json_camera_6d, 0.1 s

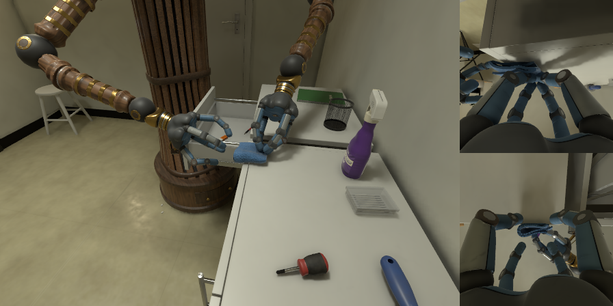R -31 -20 724, 90 43 0, 43 -90 11, 81, tips 0 -50 179, 50 0 179, 0 50 179, -50 0 179. L 106 -17 680, -35 92 -15, 83 38 41, 8, tips 0 14 178, 12 0 178, 0 -14 178, -14 0 178. Camera 1223, -1 -81 -59
{"right": {"position": [-0.031, -0.020, 0.724], "rotation": [-0.044, 0.100, 0.994, 0.430, -0.896, 0.109], "gripper": 0.081, "thumb": [0.000, -0.050, 0.179], "index": [0.050, 0.000, 0.179], "middle": [0.000, 0.050, 0.179], "ring": [-0.050, 0.000, 0.179]}, "left": {"position": [0.106, -0.017, 0.680], "rotation": [-0.440, -0.022, 0.898, 0.826, 0.381, 0.414], "gripper": 0.008, "thumb": [0.000, 0.014, 0.178], "index": [0.012, 0.000, 0.178], "middle": [0.000, -0.014, 0.178], "ring": [-0.014, 0.000, 0.178]}}

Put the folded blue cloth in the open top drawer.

{"right": {"position": [-0.032, -0.014, 0.725], "rotation": [-0.037, 0.101, 0.994, 0.422, -0.900, 0.107], "gripper": 0.080, "thumb": [0.000, -0.051, 0.179], "index": [0.051, 0.000, 0.179], "middle": [0.000, 0.051, 0.179], "ring": [-0.049, 0.000, 0.179]}, "left": {"position": [0.106, -0.016, 0.680], "rotation": [-0.439, -0.021, 0.898, 0.827, 0.381, 0.414], "gripper": 0.008, "thumb": [0.000, 0.014, 0.178], "index": [0.013, 0.000, 0.178], "middle": [0.000, -0.013, 0.178], "ring": [-0.014, 0.000, 0.178]}}
